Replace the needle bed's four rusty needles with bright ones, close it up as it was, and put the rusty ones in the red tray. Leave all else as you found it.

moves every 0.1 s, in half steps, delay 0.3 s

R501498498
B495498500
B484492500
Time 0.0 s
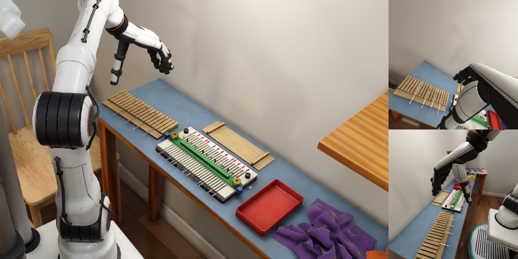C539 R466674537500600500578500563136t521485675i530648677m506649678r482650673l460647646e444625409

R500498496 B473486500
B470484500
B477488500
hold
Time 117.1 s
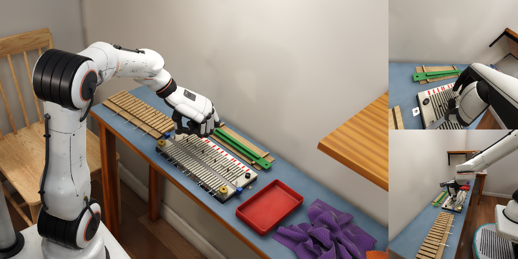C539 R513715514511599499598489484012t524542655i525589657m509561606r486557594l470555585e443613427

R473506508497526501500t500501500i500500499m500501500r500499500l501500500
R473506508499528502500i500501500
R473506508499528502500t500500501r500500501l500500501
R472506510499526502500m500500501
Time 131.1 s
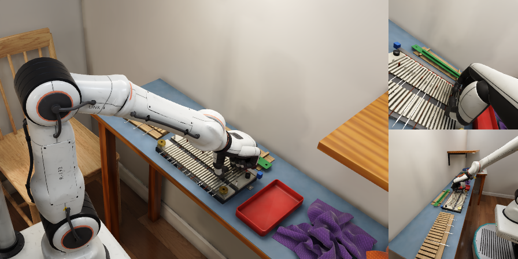C539 R541724485506600506574492567002t524549654i525584656m509561605r486557593l470555584e438611412

R487500485t499496503i499505503m500500502r500500502l500500502
R485500485m500500502
R483498484
R485498485
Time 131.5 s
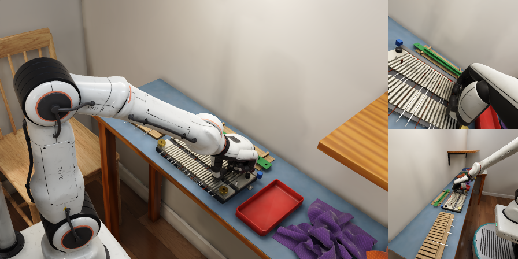C539 R539726483506600506574491567000t525552652i526580654m509562603r486557592l469555583e436611411

R491498490
R497498497
R504492502
R504482511
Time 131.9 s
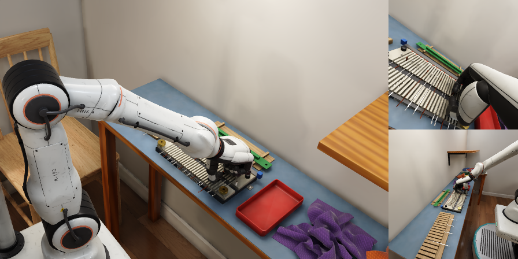C539 R536726480506600506574491567002t524549655i526584656m509562606r486558594l469556585e433612409

R493478532
R482480551
R476490559
R477498558
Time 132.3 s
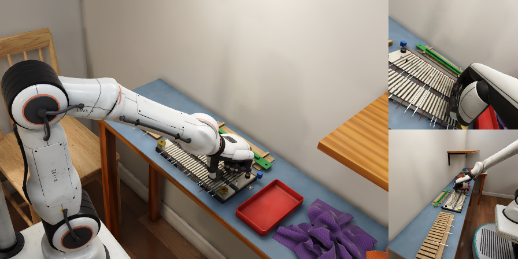C539 R536722484506600506574491567002t524549655i526584656m509562606r486558594l469556585e433612409

R486500533501500498500
R493500510
hold
hold
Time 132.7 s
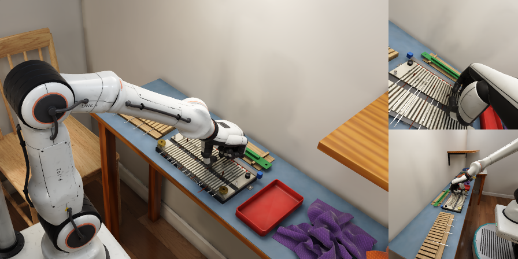C539 R532722495507600505574492567002t524549655i526584656m509562606r486558594l469556585e435612409

R498506499
R498514499
R499520497
R499518497
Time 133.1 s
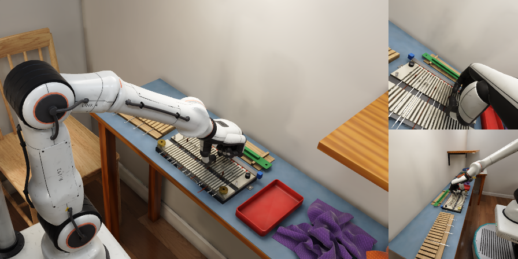C539 R532722495507600506574491567002t524549655i526584656m509562606r486558594l469556585e435612409

R496510494
R491504490
R487498485
R485498485
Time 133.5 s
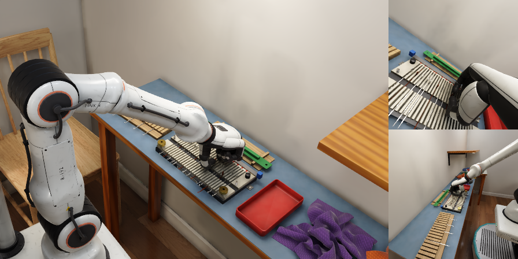C539 R531726494507600506574491567002t524549655i526584656m509562606r486558594l469556585e436611410

R483498484
R485500485
R491498490
hold
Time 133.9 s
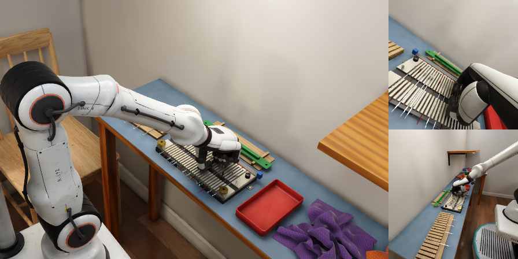C539 R528726491507600506574491567002t524549655i526584656m509562606r486558594l469556585e432612407

R502492501
R503482508
R494478528
R485480550
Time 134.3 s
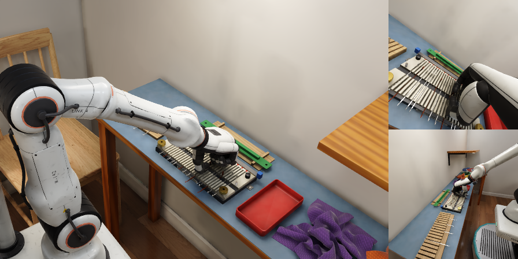C539 R527725490507600506574491567002t524549655i526584656m509562606r486558594l469556585e431612406

R477488562
R475496561
R485502535
hold
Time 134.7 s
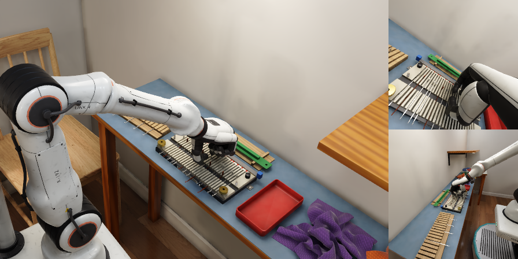C539 R524721500507600506574491567002t524549655i526584656m509562606r486558594l469556585e433612407

R498500499
hold
hold
R499506497
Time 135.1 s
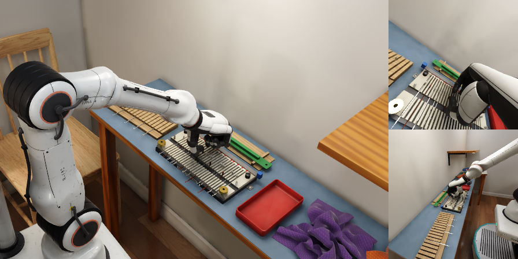C539 R523721505507600506574491567002t524549655i526584656m509562606r486558594l469556585e435612408

R499514497
R499520497
R499518497
R496510494
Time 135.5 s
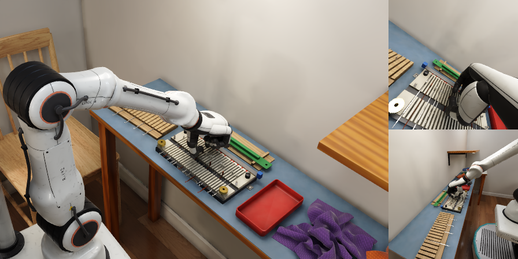C539 R522723505507600506574491567002t524549655i526584656m509562606r486558594l469556585e436612409

R492502488
R487498485
R485498485
R483500484
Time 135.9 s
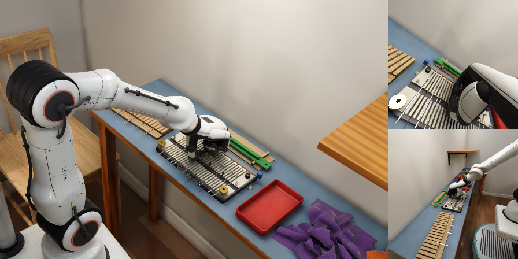C539 R521726504507600506574491567002t524549655i526584656m509562606r486558594l469556585e436611409

R486500483
R491498490
R497498497
R501492503
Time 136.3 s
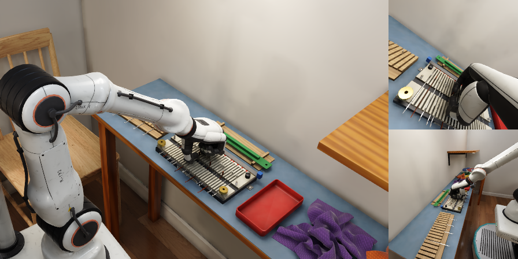C539 R518726500507600506574491567002t524549655i526584656m509562606r486558594l469556585e432612405

R503482508
R496478520
R487478534
R475488552
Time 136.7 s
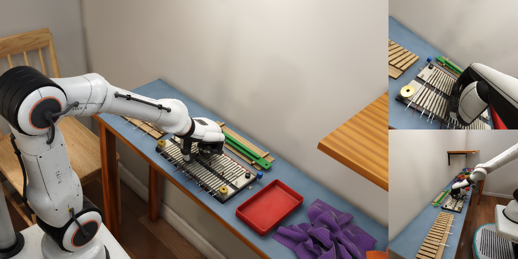C539 R518724501507600506574491567002t524549655i526584656m509562606r486558594l469556585e432612405

R468498564
R467502560
R476500544
R488500523
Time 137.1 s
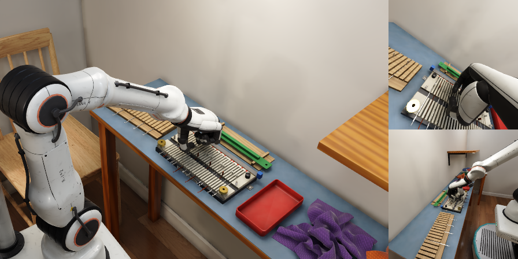C539 R514721510507600506574491567002t524549655i526584656m509562606r486558594l469556585e434612406

hold
R499500497
hold
hold
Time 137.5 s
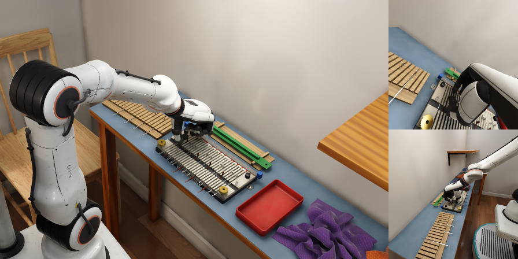C539 R510722518507600505574491567002t524549655i526584656m509562606r486558594l469556585e438611410

R499506497
R499514497
R499520497
R499518497
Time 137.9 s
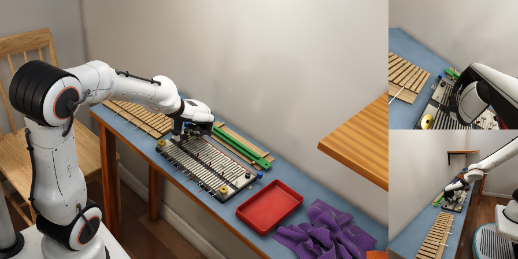C539 R510722518507600506574491567002t524549655i526584656m509562606r486558594l469556585e438611410

R496510494
R490502489
R487498485
R486498483
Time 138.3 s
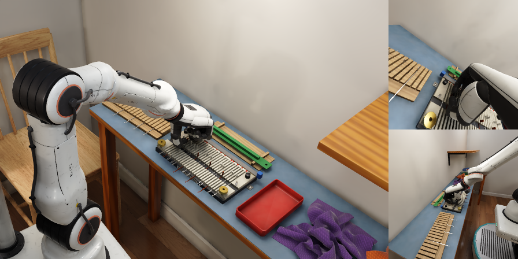C539 R510726517507600506574491567002t524549655i526584656m509562606r486558594l469556585e438611412

R484500482
R482500481
R484498482
R484500482
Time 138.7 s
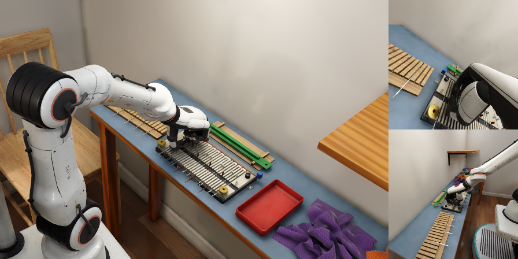C539 R506726514507600506574491567002t524549655i526584656m509562606r486558594l469556585e436612408

R483500484
R485500485
R494498493
R502500501
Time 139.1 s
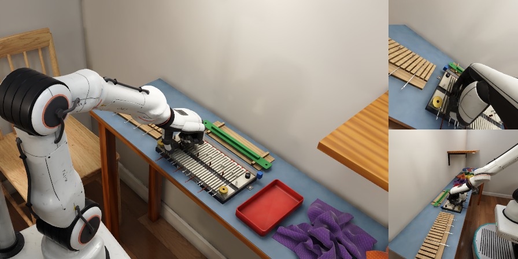C539 R502726510507600506574491567002t524549655i526584656m509562606r486558594l469556585e433612403

hold
hold
R497498497
R494500493
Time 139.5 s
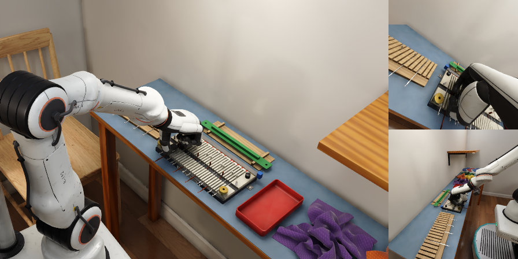C539 R502726510507600506574491567002t524549655i525584657m509562606r486558594l469556585e433612402

R491500490
R491500490
R494498493
R499498497
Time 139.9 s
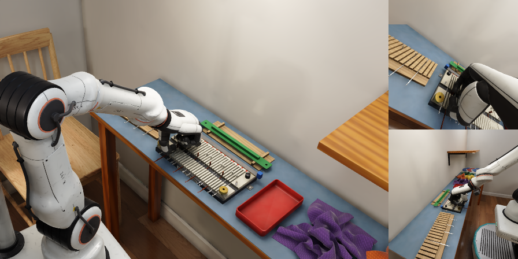C539 R500726509507600506574491567002t524549655i525584657m509562606r486558594l469556585e432612401

R504490502
R507482505
R505478504
R502480501
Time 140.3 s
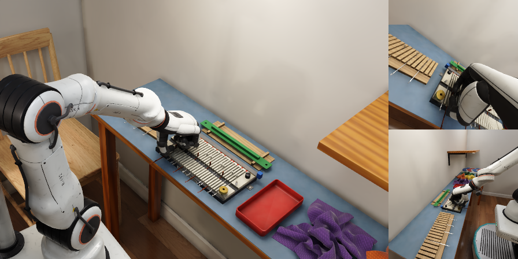C539 R500725508507600506574491567002t524549655i525584657m509562606r486558594l469556585e432613400

R500486500
R500494500
hold
hold
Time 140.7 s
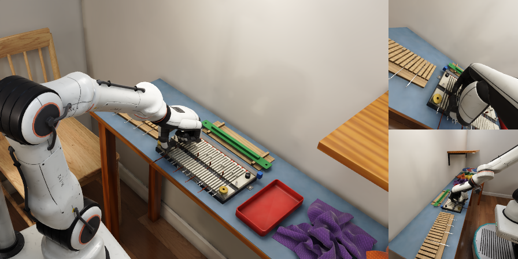C539 R500721509507600506574491567002t524549655i525584657m509562606r486558594l469556585e431613398

R501500498499518502500
R499500497499536502500
R498500499500548500500
R497498501499556497500
R499498502499558497500
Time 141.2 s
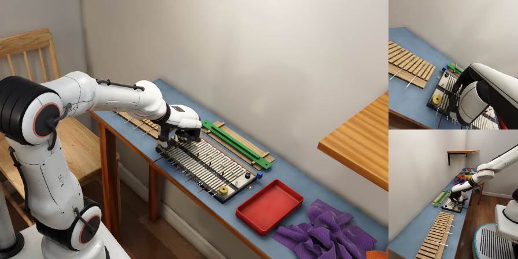C539 R500721509506600505580492560002t524549655i525584657m509562606r486558594l469556585e433613399

R497500501498558499500
R497502501498560499500
R497502501498562499500
R497502501497558501500
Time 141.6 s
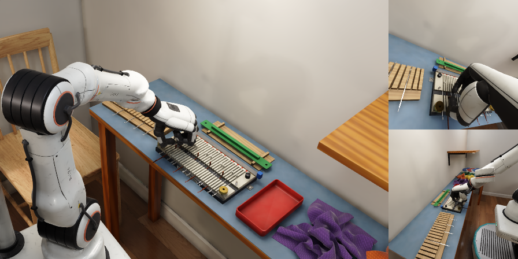C539 R500721509508600503596491527002t524549655i525584657m509562606r486558594l469556585e437612406

R498500499497558501500
R498500499497560501500
R498502499497560501500
R498502499500562500500
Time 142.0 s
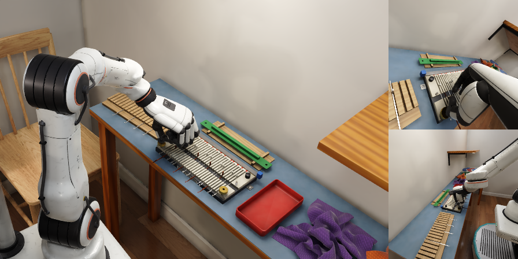C539 R500721509509600499597491477002t524549655i525584657m509562606r486558594l469556585e441612425

R500502500500558500500
R500500500499550502500
R500502500497538501500
R499500497497522501500
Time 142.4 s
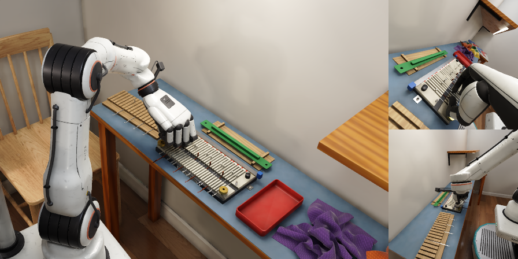C539 R499721509508600496580491441002t524549655i525584657m509562606r486558594l469556585e444615436

hold
hold
hold
R501508498
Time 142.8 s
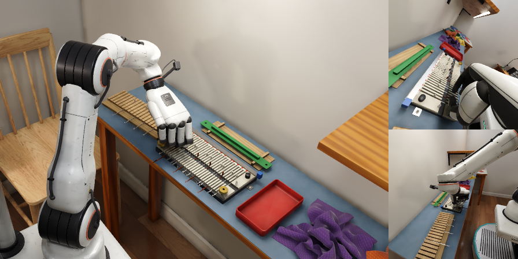C539 R499722509506600493560491421002t524549655i525584657m509562606r486558594l469556585e447618446

R501518498
R500522496
R500518496
R499510497
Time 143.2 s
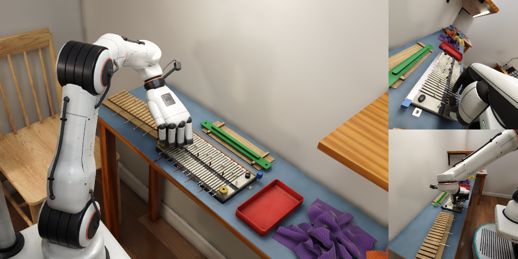C539 R499723509505600492560491420002t524549655i525584657m509562606r486558594l469556585e448619446

hold
R501498498
hold
Rt500503500i500497500
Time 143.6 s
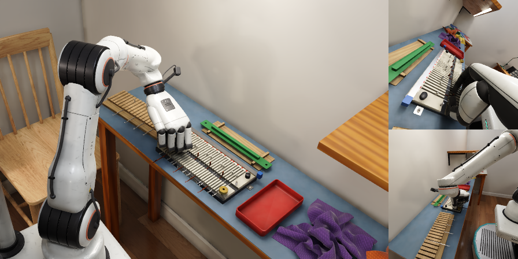C539 R499726509505600493560491420002t524550654i525584657m509562606r486558594l469556585e448619447

Rt500506500i500495500
hold
Ri501495500
Rt501503500i501495500
Rt500503500i500495500
Rt500504500i500496500
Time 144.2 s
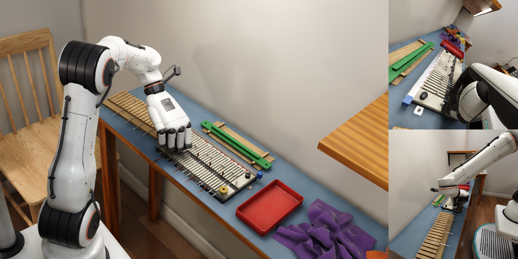C539 R499726509505600493560491420000t524555654i526580657m509562605r486558594l469556585e448619447

Rt500500499i500498499
Rt501502498i501496497m500500497r500500498l501500498
Rt501504497i501494496m500499495r500500496l501501496
Rt501506497r500500496
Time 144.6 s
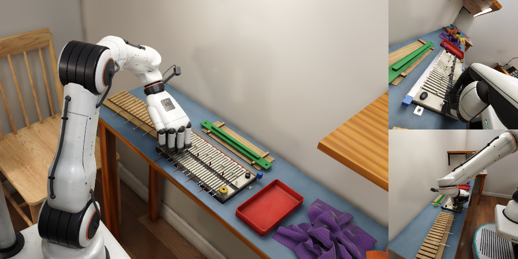C539 R499726509505600493560491420000t524557655i526576658m509562605r486558594l469556585e448619447

Ri501495497m500500495r500500496l501501496
Rm500500495r500500496l501501497
Rr500501496l501501497
Rm500500496r500501496l500501497
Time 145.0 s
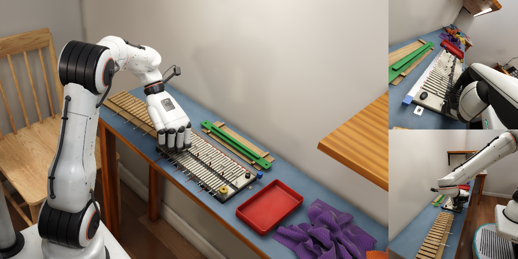C539 R499726509505600492560491420000t524557654i527575656m509561601r486558590l470557581e448619447

Ri501495498m500500496r500501496l500501497
R501494498
R501486498m500501496r500501496l500501497
R499472497
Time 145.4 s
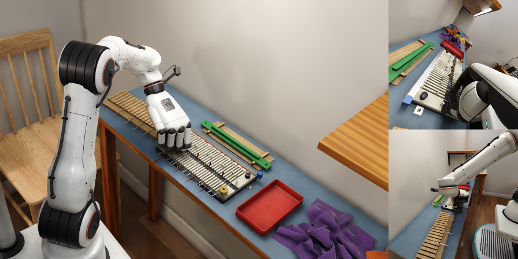C539 R499726509505600492560491420000t524557654i527575656m509561595r486558585l470558577e448619447

R499462497
R501460498m500502498r499502498l500500499
R501462498
R501478498
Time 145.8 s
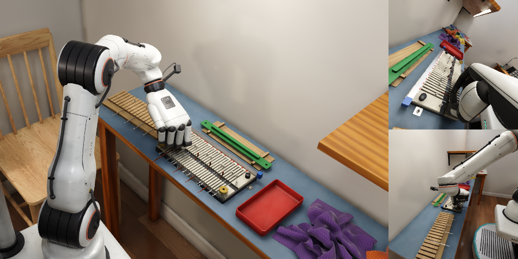C539 R499722509505600493560491421000t524557654i527575656m509562591r486559581l469559573e447618445

hold
hold
R528498482
R558498462
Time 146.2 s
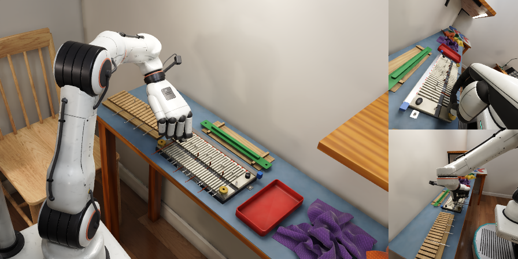C539 R499716509505600493560491421000t524557654i527575656m509564589r485561580l469559573e447617444

R581498450502500501500
R587498446
R587498446
R590498443
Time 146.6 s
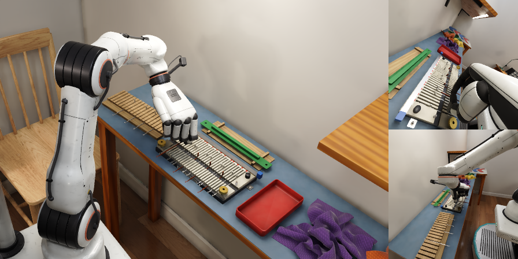C539 R507716503505600493560491420000t524557654i527575656m509564589r485561580l469559573e449616440

R589498445
R589498445
R592498444
R592498444
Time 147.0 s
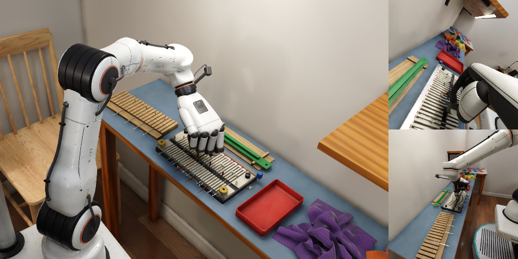C539 R527716492504600493560492420000t524557654i527575656m509564589r485561580l469559573e453616436

R589498447
R591498446
R589498445
R589498445
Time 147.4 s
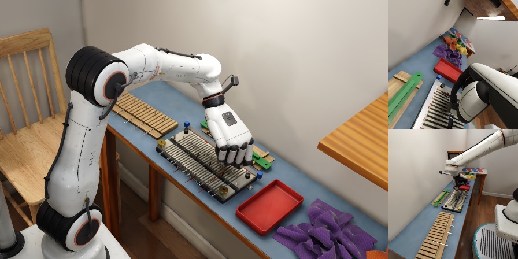C539 R546716480504600493560492420000t524557654i527575656m509564589r485561580l469559573e458616434

R589498447
R586500448
R569518458502502494500
R546538470503502493500
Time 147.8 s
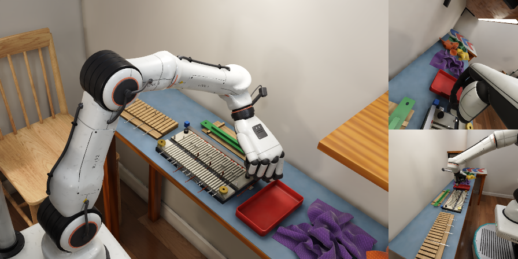C539 R566716468504600493560492420000t524557654i527575656m509564589r485561580l469559573e466618434

R522550485504500491500
R504546495504500491500
R497526501502500494500
R497508501
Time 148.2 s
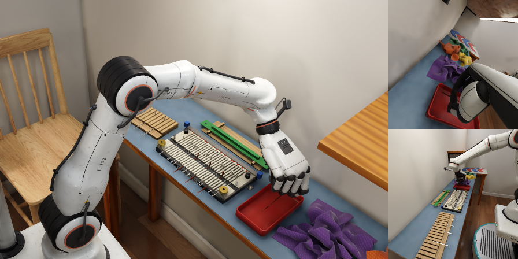C539 R580722459506600495559493420000t524557654i527575656m509564589r485561580l469559573e472621434

hold
hold
hold
hold
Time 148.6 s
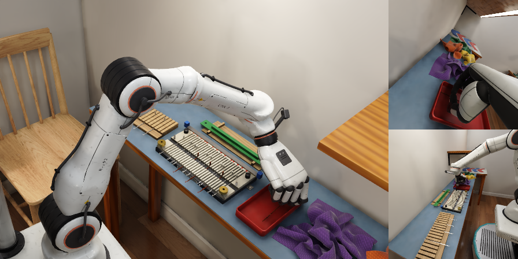C539 R580727459509600496559492420000t524557654i527575656m509564589r485561580l469559573e472621434

R498498499
hold
R498496499
hold
R498498499
hold
Rt500503499i500497499
Rt499500500i500499500
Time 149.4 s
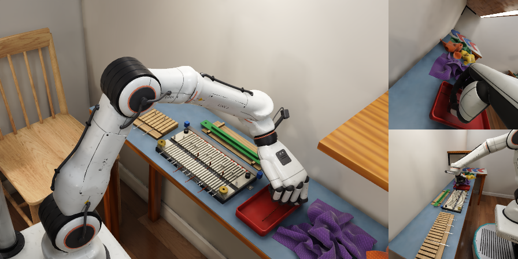C539 R580727460509600496559492420000t524557654i527575656m509564589r485561580l469559573e472621434

Rt500499500i500501500
Rt500498500i500502500
R498492499t501498499i500503499
R498480499t501497499i500503499
R492464503t500494500i499507500m500498506r500499502l501498503
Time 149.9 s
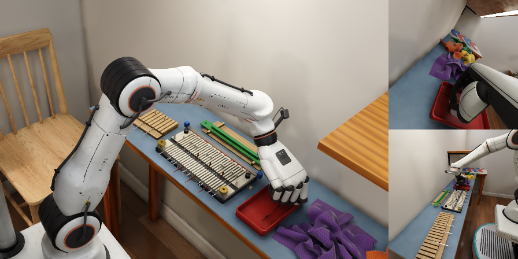C539 R580727460509600496559492420000t524556654i527576657m509564589r485561580l469559573e472621434

R481450509t500496501m500497510r500497509l501497505
R458458525m500497511r500499507l501497508
R425484546499500502500m499500509r500499504l500499505
R405502559m499501506r500500503l501500503
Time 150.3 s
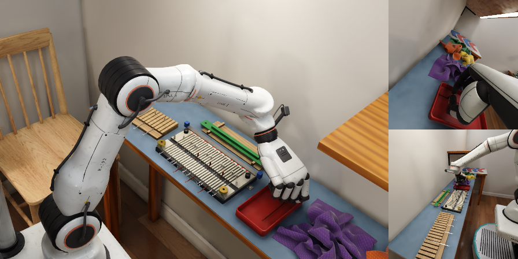C539 R579721460509600497559492420000t524551654i526582656m509563592r486560581l469558574e469619433

R399506561497500503500m500500503r500500503l501500502
R397508562m500500502r500500503l501500502
R399508563498500504500m500500502r500500503l501500503
R397508562r500500503
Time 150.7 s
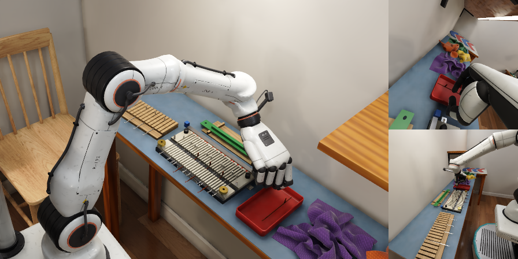C539 R562718471509600496559491420002t525550655i525585657m509562603r486558588l469556581e461617434

R399508561499498506500l501500502
R399508561r500499502
R401506562498500504500
R411506553498500504500t500499500
